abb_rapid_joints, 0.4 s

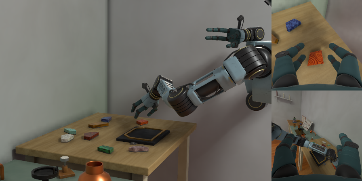R joints 33 -13 -11 143 60 -98 73, 334 32 427, 22 97 -7, 95 -20 23, 112, tips 19 -66 131, 19 66 131, -19 66 131, -19 -66 131. L joints 50 25 -53 78 -154 60 -53, 684 143 56, 69 -8 -72, -12 -99 0, 63, tips 19 39 131, 19 -40 131, -19 -40 131, -19 40 131. Torso joints 711. Base. Camera -593 1441 464, 70 -69 -16, -70 -71 1
T_ROB_R: MoveAbsJ [33.0,-13.1,-10.7,143.4,60.4,-97.5,72.8], vmax, fine, tool0;
T_ROB_R: g_MoveTo 111.7;
T_ROB_R: Set_thumb [18.6,-65.8,131.2];
T_ROB_R: Set_index [18.6,65.7,131.2];
T_ROB_R: Set_middle [-18.6,65.7,131.2];
T_ROB_R: Set_ring [-18.6,-65.7,131.2];
T_ROB_L: MoveAbsJ [49.8,25.1,-52.5,78.3,-153.9,60.2,-52.9], vmax, fine, tool0;
T_ROB_L: g_MoveTo 62.8;
T_ROB_L: Set_thumb [18.6,39.2,131.3];
T_ROB_L: Set_index [18.6,-39.8,131.4];
T_ROB_L: Set_middle [-18.6,-39.7,131.4];
T_ROB_L: Set_ring [-18.6,39.7,131.4];
Set_torso [711.3];
Set_base [0.0,0.0,0.0];

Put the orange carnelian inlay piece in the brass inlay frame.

T_ROB_L: MoveAbsJ [49.7,25.1,-52.6,77.7,-154.0,59.5,-53.1], vmax, fine, tool0;
T_ROB_L: g_MoveTo 63.0;
T_ROB_L: Set_thumb [18.6,39.4,131.3];
T_ROB_L: Set_index [18.6,-39.7,131.5];
T_ROB_L: Set_middle [-18.6,-39.7,131.5];
T_ROB_L: Set_ring [-18.6,39.6,131.5];
